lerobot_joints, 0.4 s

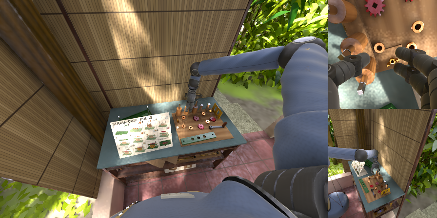R joints 101 50 -121 100 -67 3 -16, 752 -385 180, 0 0 -100, -91 41 0, 40, tips 0 -32 176, 15 31 178, -15 31 178. Torso joints 873. Base. Head -13 46. Camera 136 -26 869, 68 -15 -72, -22 -98 0
{"j1.pos": 100.7, "j2.pos": 49.7, "j3.pos": -120.9, "j4.pos": 100.2, "j5.pos": -66.6, "j6.pos": 2.6, "j7.pos": -16.5, "grip.pos": 27, "thumb_x.pos": 0.0, "thumb_y.pos": -32.0, "thumb_z.pos": 176.5, "index_x.pos": 15.2, "index_y.pos": 30.5, "index_z.pos": 177.7, "middle_x.pos": -15.2, "middle_y.pos": 31.1, "middle_z.pos": 178.5, "t1.pos": 872.7, "forward.pos": 0.0, "left.pos": 0.0, "turn_left.pos": 0.0, "pan.pos": -12.7, "tilt.pos": 45.7}

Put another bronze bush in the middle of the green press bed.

{"j1.pos": 101.9, "j2.pos": 48.5, "j3.pos": -123.2, "j4.pos": 100.1, "j5.pos": -65.0, "j6.pos": 3.1, "j7.pos": -33.7, "grip.pos": 27, "thumb_x.pos": 0.0, "thumb_y.pos": -32.1, "thumb_z.pos": 176.5, "index_x.pos": 15.2, "index_y.pos": 31.4, "index_z.pos": 178.4, "middle_x.pos": -15.2, "middle_y.pos": 30.8, "middle_z.pos": 178.4, "t1.pos": 874.7, "forward.pos": 0.0, "left.pos": 0.1, "turn_left.pos": 0.0, "pan.pos": -12.6, "tilt.pos": 45.7}
